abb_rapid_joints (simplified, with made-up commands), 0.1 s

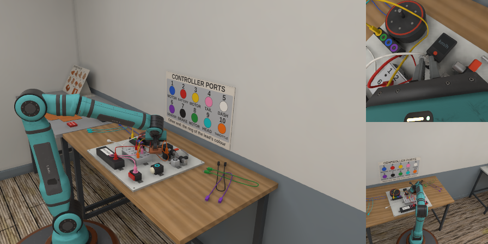R joints 30 -12 122 45 65 89, 558 -122 71, 48 46 -75, 69 -72 0, 12. Base. Camera -463 -1189 725, 72 61 -33, 66 -75 3
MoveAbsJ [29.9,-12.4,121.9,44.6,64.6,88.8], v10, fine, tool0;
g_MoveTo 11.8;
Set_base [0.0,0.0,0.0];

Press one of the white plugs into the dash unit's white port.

MoveAbsJ [29.9,-12.5,121.8,44.6,64.8,88.9], v10, fine, tool0;
g_MoveTo 0.0;
